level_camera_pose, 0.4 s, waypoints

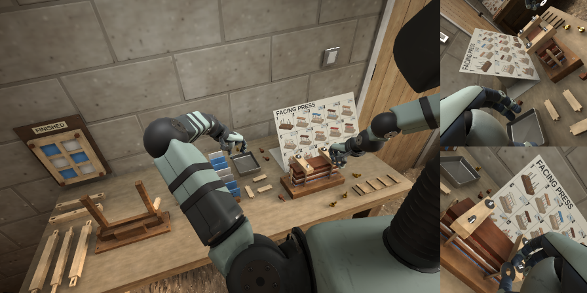R 363 598 612, 0 100 2, -14 -2 99, 10, tips 15 23 90, 15 55 92, 5 37 54, -9 36 48. L 2 560 675, 0 100 0, -82 0 -57, 41, tips 13 -12 105, 20 -66 105, 5 -66 105, -8 -34 55. Base. Camera 779, -7 61 79, 99 12 0
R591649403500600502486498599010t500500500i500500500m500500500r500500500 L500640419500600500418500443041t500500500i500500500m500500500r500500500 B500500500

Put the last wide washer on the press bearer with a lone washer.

R570646409500600502489498599000t501502498i501496498 L500640419500600501418500443041
